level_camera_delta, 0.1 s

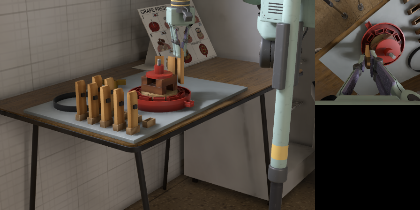R 74 366 1747, 0 100 -1, -96 0 -29, 11. Camera 554, 0 30 95, 100 1 0

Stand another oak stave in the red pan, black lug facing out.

R501510500500500500489
